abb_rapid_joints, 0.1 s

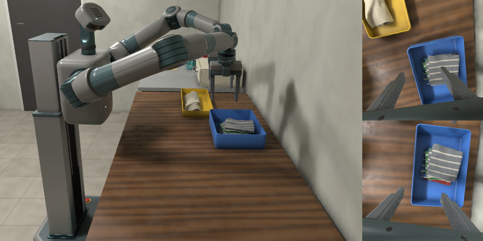R joints 118 23 -107 85 -61 79 -32, 655 -67 214, 4 16 -99, 100 -2 4, 90. L joints 126 24 -120 86 125 -76 -42, 655 126 214, 4 -9 -100, 100 -2 4, 88. Torso joints 567. Base. Camera 494 -1491 676, -2 93 -37, 100 3 2
T_ROB_R: MoveAbsJ [118.5,22.8,-106.5,84.7,-61.0,79.0,-31.9], vmax, fine, tool0;
T_ROB_R: g_MoveTo 90.1;
T_ROB_L: MoveAbsJ [126.3,24.2,-119.8,85.8,125.4,-75.7,-41.6], vmax, fine, tool0;
T_ROB_L: g_MoveTo 87.7;
Set_torso [567.5];
Set_base [0.0,0.0,0.0];

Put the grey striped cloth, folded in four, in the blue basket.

T_ROB_R: MoveAbsJ [122.2,29.0,-106.3,94.5,-59.9,79.5,-28.3], vmax, fine, tool0;
T_ROB_L: MoveAbsJ [131.0,29.1,-120.2,95.2,125.9,-75.6,-38.1], vmax, fine, tool0;
T_ROB_L: g_MoveTo 96.2;
Set_base [-0.2,-0.2,0.0];
